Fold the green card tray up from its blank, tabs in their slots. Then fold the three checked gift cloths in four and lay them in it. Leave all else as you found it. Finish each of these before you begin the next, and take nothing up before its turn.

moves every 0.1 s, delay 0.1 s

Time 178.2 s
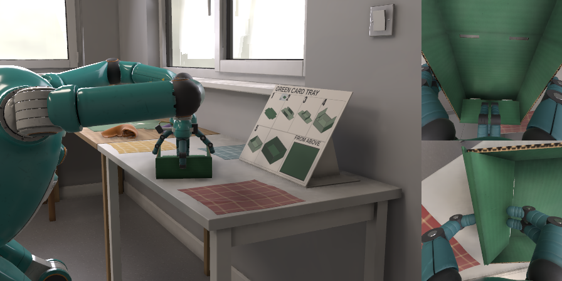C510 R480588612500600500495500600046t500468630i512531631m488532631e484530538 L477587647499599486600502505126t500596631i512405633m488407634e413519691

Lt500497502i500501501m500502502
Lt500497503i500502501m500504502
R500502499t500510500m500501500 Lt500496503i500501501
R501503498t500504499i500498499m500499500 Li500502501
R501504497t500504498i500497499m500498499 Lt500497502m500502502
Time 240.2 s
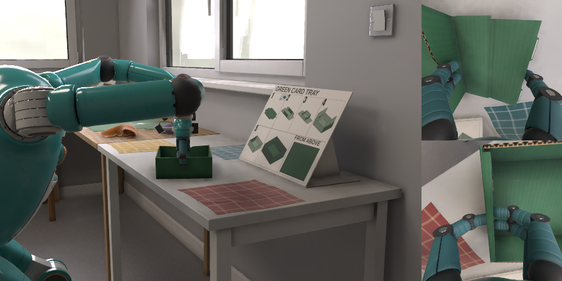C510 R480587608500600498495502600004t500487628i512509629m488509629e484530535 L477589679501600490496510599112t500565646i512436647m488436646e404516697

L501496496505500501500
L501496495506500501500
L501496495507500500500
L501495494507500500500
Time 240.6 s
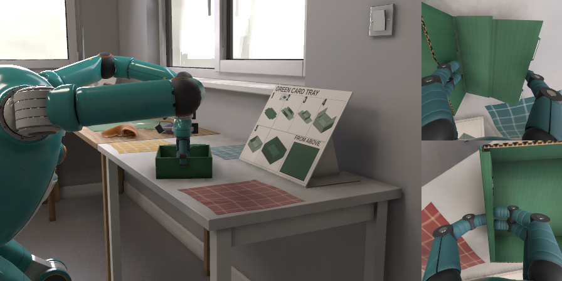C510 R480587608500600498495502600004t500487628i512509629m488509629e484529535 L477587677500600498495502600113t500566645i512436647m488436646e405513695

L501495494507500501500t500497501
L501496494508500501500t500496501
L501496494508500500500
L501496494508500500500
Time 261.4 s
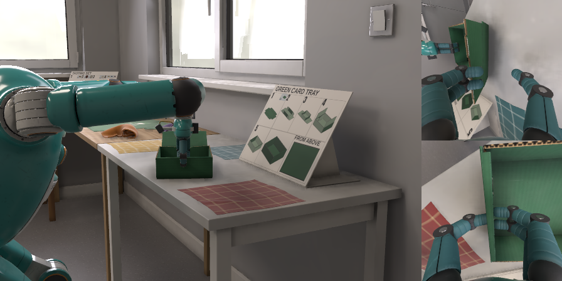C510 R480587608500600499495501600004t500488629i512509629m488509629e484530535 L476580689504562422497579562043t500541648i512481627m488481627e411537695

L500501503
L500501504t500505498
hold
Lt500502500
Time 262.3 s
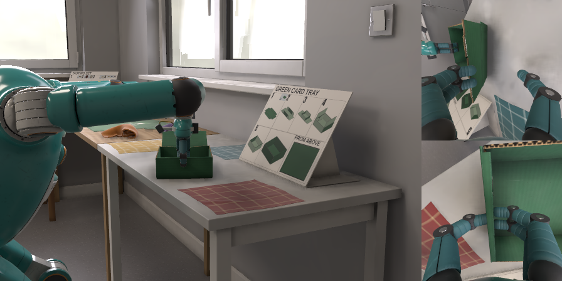C510 R480587608500600499495501600004t500488629i512509629m488509629e484530535 L476580690504562421497579562070t500555646i512468631m488469631e412538694

Lt500498500
Lt500498500
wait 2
Lt500506501i500502500m500501500
Lt500498502i500506498m500506498
Lt500486501i500511496m500511496
Lt500476500i500512495m500513495
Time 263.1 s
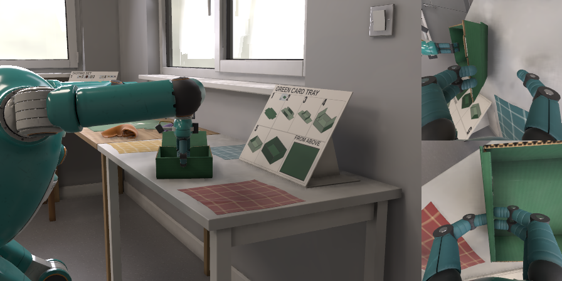C510 R480587608500600499495501600004t500488629i512509629m488509629e484530535 L476580690504561421497579561068t500555646i512470630m488470630e413538694

Lt500480499i500509497m500509497
Lt500519498i500491503m500490503
Lt500517498
Lt500516499i500488504m500488504
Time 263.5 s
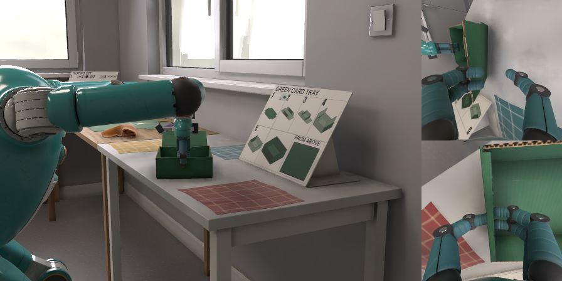C510 R480587608500600499495501600004t500488629i512509629m488509629e484530535 L476580690504561421497579561040t500537647i512480627m488480627e413538694

Lt500504499
Lt500503500
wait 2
Lt500504502i500504499m500504499
Lt500492503i500509497m500509497
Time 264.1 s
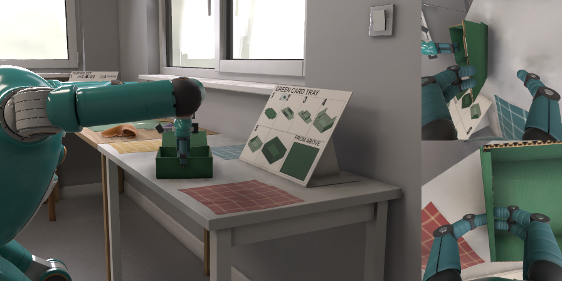C510 R480587608500600499495501600004t500488629i512509629m488509629e484530535 L476580690504561421497579561070t500555646i512468631m488468631e413538694

Lt500478501i500514495m500514495
Lt500476500
Lt500482498i500506498m500506498
Lt500522498i500488504m500488504
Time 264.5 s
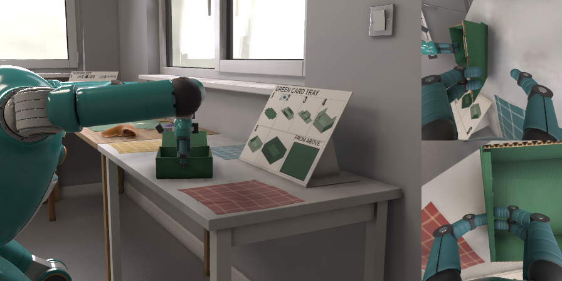C510 R480587608500600499495501600004t500488629i512509629m488509629e484530535 L476580690504561421497579561042t500539648i512480627m488480627e413538694

Lt500518498
Lt500517498
Lt500505498i500495501m500495501
hold
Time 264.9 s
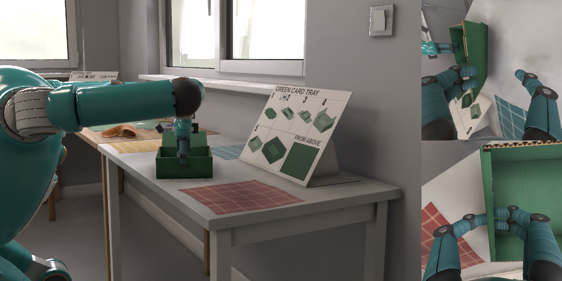C510 R480587608500600499495501600004t500488629i512509629m488509629e484530535 L476580690504561421497579561065t500552646i512470630m488470630e413538694

Lt500502500
Lt500505501i500502499m500502499
Lt500495503i500508498m500508498
Lt500482502i500513496m500513496
Lt500477501i500512496m500512496
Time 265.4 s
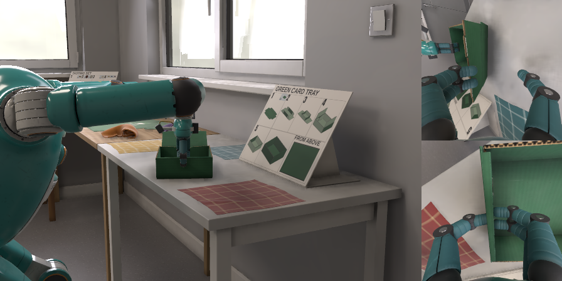C510 R480587608500600499495501600004t500488629i512509629m488509629e484530535 L476580690504561421497579561065t500554647i512472629m488472629e413538694

Lt500481499
R500503500t500513494i500487492m500488492 Lt500489498i500503499m500503499
Lt500524498i500487504m500487504
Lt500520499
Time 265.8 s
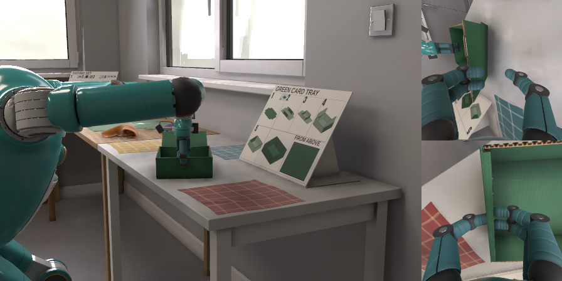C510 R480587608500600499495501600004t500488629i512509629m488509629e484530535 L476580690504561421497579561034t500532647i512481626m488481626e413538694

Lt500518499
Lt500506498
Lt500503499
Lt500503499
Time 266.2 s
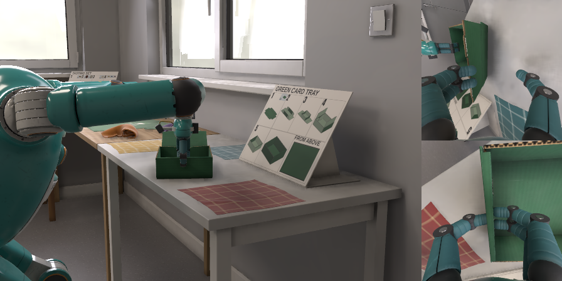C510 R480587608500600499495501600004t500488629i512509629m488509629e484530535 L476580690504561421497579561068t500554645i512468630m488468630e413538694

Lt500506502i500503499m500503499
Lt500493503i500509497m500509497
Lt500479502i500514495m500514495
Lt500476500i500511496m500511496
Lt500482499i500506499m500506499
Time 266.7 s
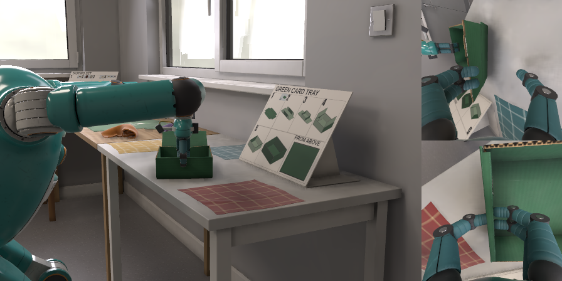C510 R480587608500600499495501600004t500488629i512509629m488509629e484530535 L476580690504561421497579561058t500550648i512475628m488475628e413538694

Lt500490498
hold
hold
hold
hold
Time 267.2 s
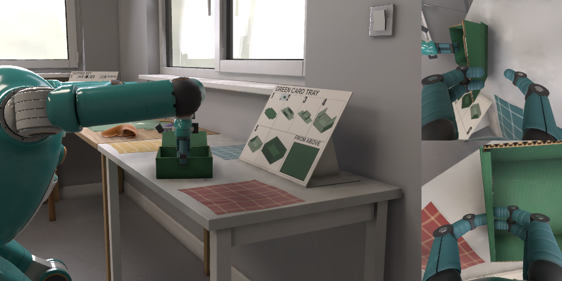C510 R480587608500600499495501600004t500488629i512509629m488509629e484530535 L476580690504561421497579561032t500531646i512481627m488481627e413538694

hold
L501499502502500500500
L501498505504500501500t500504501i500496505m500496505
L500498507505500501500t500516501i500480515m500480515
L500498507506500500500t500525500i500464519m500464519
L500497508507500500500t500526499
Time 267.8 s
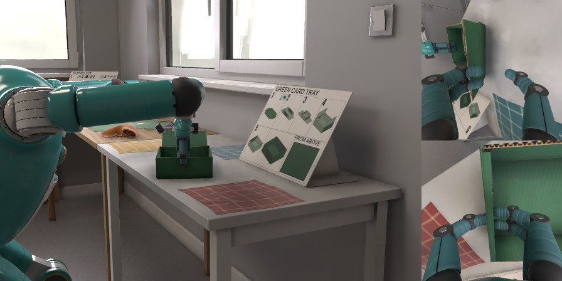C510 R480587608500600499495501600004t500488629i512509629m488509629e484530535 L476580692503565424497576565042t500535647i512476633m488476633e414537693

L500496508506500500500i500481505m500481505
L500498507505500501500i500489501m500489501
L500498506505500501500
L500499503503500500500
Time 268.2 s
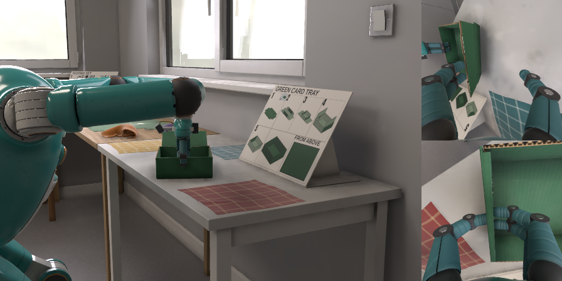C510 R480587608500600499495501600004t500488629i512509629m488509629e484530535 L476579695503571430497570571098t500561646i512445646m488445646e413534694

hold
hold
hold
hold
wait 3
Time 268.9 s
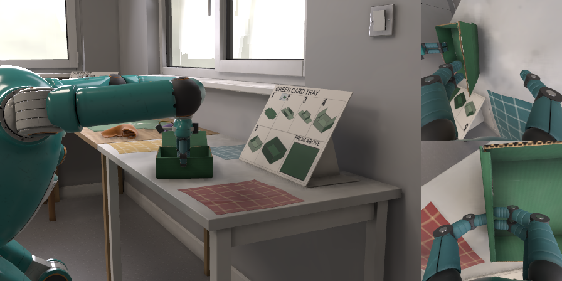C510 R480587608500600499495501600004t500488629i512509629m488509629e484530535 L476578696503573432497568573103t500561646i512441647m488441647e412533694

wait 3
Lt500489500i500508500m500508500
Lt500486500i500511500m500511500
Li500511500m500511500
Li500511498m500511498
Li500512493m500512493
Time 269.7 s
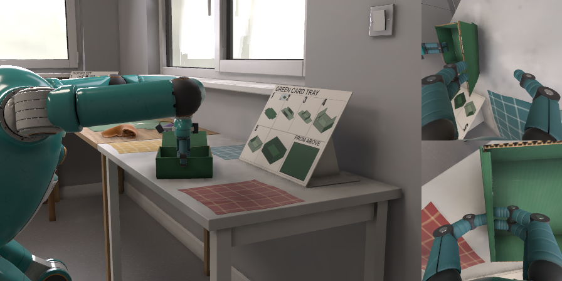C510 R480587608500600499495501600004t500488629i512509629m488509629e484530535 L476578696503573432497568573080t500548646i512451647m488451647e412533694

Lt500498500i500512489m500512489
Lt500495496i500513486m500513486
Lt500492491i500504493m500504493
Lt500491489i500503494m500503494
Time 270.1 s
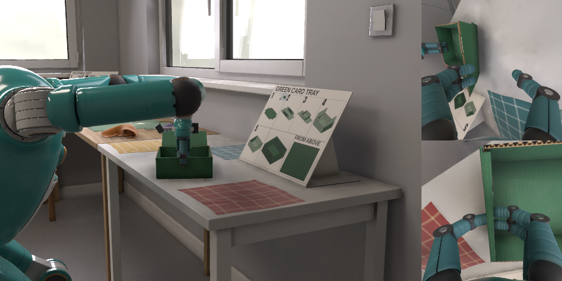C510 R480587608500600499495501600004t500488629i512509629m488509629e484530535 L476578696503573432497568573060t500544644i512467634m488467634e412533694

Lt500489488i500499500m500499500
Lt500490497i500503498m500503498
Lt500502502i500502499m500502499
Lt500502499
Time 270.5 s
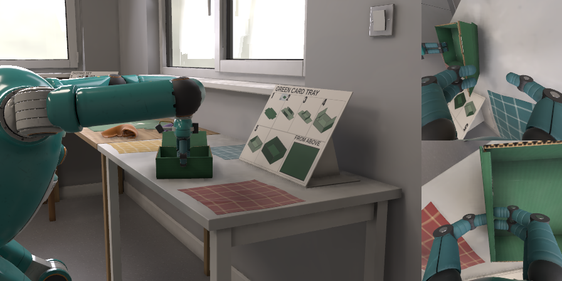C510 R480587608500600499495501600004t500488629i512509629m488509629e484530535 L476578696503573432497568573046t500531633i512468632m488468632e412533694

Lt500500495
Lt500496497i500502499m500502499
Lt500492498i500507497m500507497
Lt500501500i500500499m500500499
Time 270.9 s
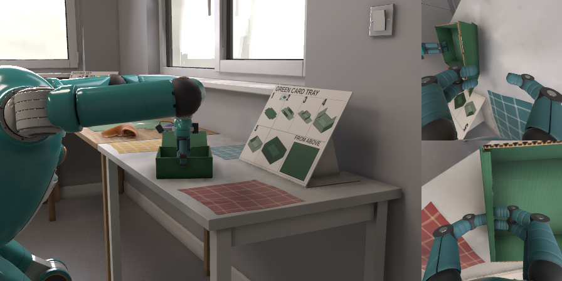C510 R480587608500600499495501600004t500488629i512509629m488509629e484530535 L476578696503573432497568573044t500532631i512470631m488470631e412533694

Lt500501498i500498500m500498500
hold
Li500498501m500498501
hold
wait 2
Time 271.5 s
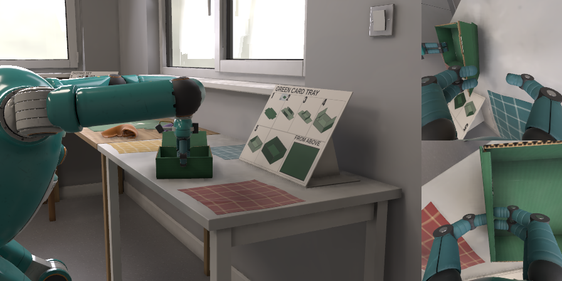C510 R480587608500600499495501600004t500488629i512509629m488509629e484530535 L476578696503573432497568573045t500532629i512470630m488470630e412533694

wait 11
L501503498499500500500
L501506496498500500500
L501508494498500500500
L501507494498500500500
L500507494497500500500
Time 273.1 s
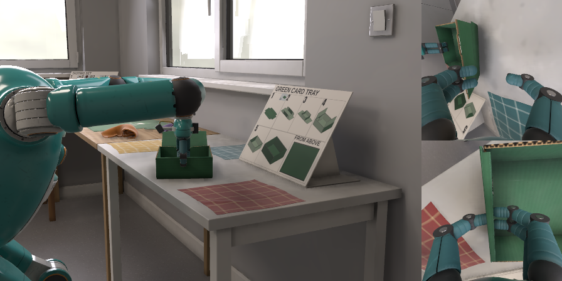C510 R480587608500600499495501600004t500488629i512509629m488509629e484530535 L476580694503572430497570572045t500532629i512470630m488470630e412534695

L500506493497500500500
L501505493497500500500
L501504492497500499500
R500504500 L501502491497500500500
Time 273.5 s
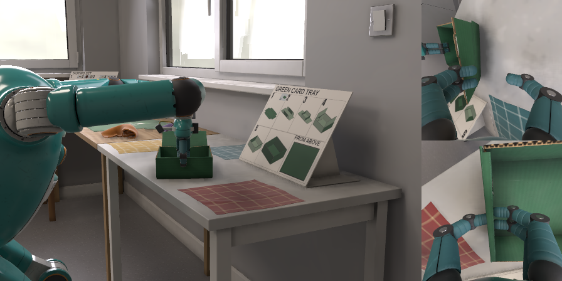C510 R480587608500600499495501600004t500488629i512509629m488509629e484530535 L476583691503569427497573569045t500532629i512470630m488470630e411536696

L500500491498499500500
L501498489498500500500
L500496489
L501494488499500500500
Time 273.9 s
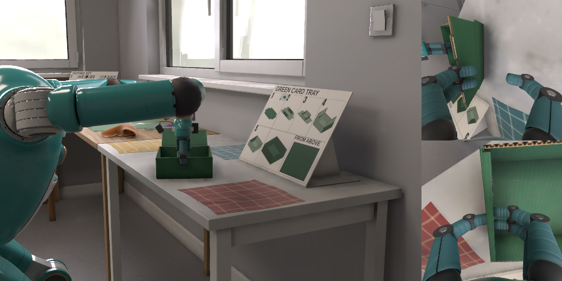C510 R480587608500600499495501600004t500488629i512509629m488509629e484530535 L476583687503566425497575566045t500532629i512470630m488470630e408536698

L501493488499500500500e494493504
L501495488499500500500e495493503
L501496487499500500500e494495503
L501496487e494496503
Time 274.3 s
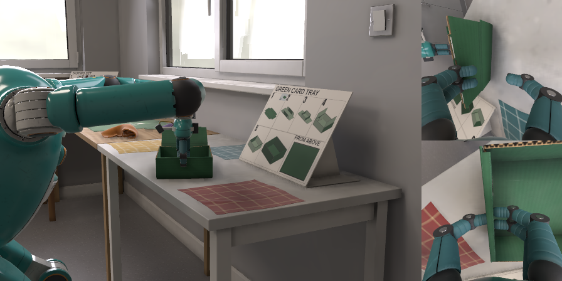C510 R480587608500600499495501600004t500488629i512509629m488509629e484530535 L477580682503565424497576565045t500532629i512470630m488470630e405534699

L501497486e495496503
L502497486e495496502
L502498486e496495501
R500505500 L501498486
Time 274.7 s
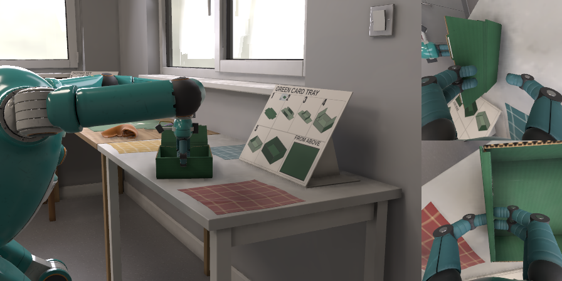C510 R480587608500600499495501600004t500488629i512509629m488509629e484530535 L477578676503564424497576564045t500532629i512470630m488469630e403532700

L501499485
L501500485
L501499485501500500500
L501499486
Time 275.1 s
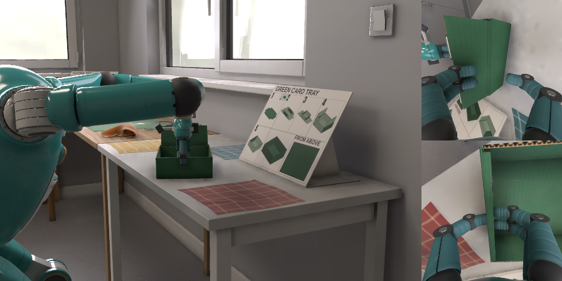C510 R480587608500600499495501600004t500488629i512509629m488509629e484530535 L477578669503564424497576564045t500532629i512470630m488470630e402530701

L501499486501500499500
L501500485502500500500
L501501485504500500500m500499501
L502503486505500500500
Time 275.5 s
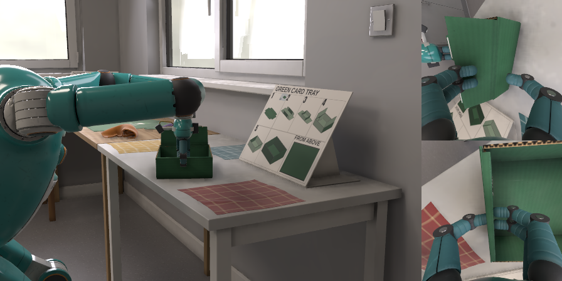C510 R480587608500600499495501600004t500487629i512509629m488509629e484530535 L477577663503566425497575566045t500532629i512470630m488470630e401529701

L502505488505500500500
L501505491505500500500i500499501
L501504494505500501500m500497501
R500506500 L501504496505500501500i500498501
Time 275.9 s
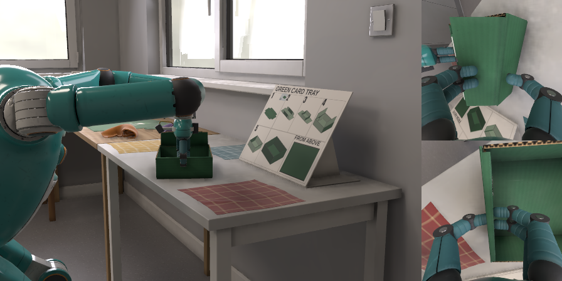C510 R480587608500600499495501600004t500487629i512509629m488509629e484530535 L478579659504571430497570571044t500532629i512471630m488471630e401527701

L501504496505500501500m500496501
L500504497504500500500
L500504498504500500500
L500504499504500501500i500497501
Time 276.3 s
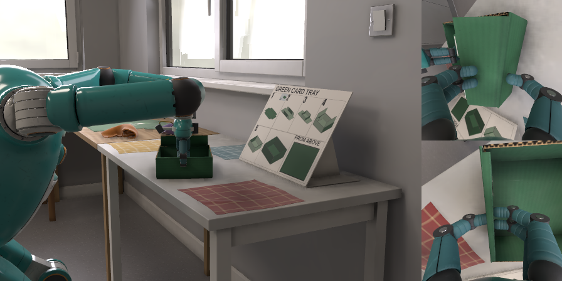C510 R480587608500600499495501600004t500487629i512509629m488509629e484530535 L478580657503576435496565576045t500532629i512470630m488470630e402526701

L500504499504500501500
L500504499504500500500m500498501
L501504499504500500500
L501504499504500501500m500499501
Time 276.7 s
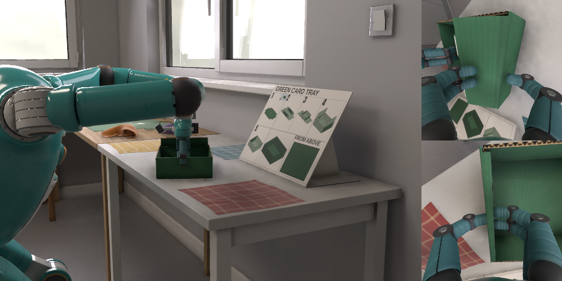C510 R480587608500600499495501600004t500487629i512509629m488509629e484530535 L478581657503579439496561579046t500532629i512469630m488468631e402525700

L501503499504500501500i500499501m500500501
L500503500503500500500
L500503500502500500500m500501501
Li500500501
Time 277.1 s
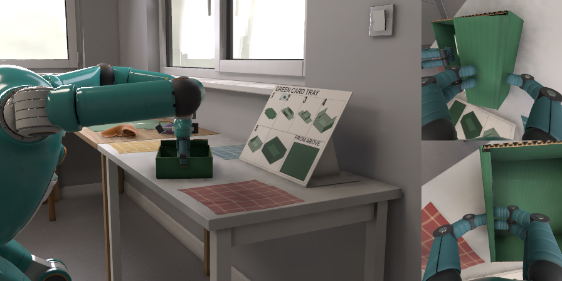C510 R480587608500600499495501600004t500487629i512509629m488509629e484530535 L478581657503582443496557582047t500532629i512468631m488468631e402524700

hold
Lm500502500
Ri500487491 Li500501500
L501502500501500500500
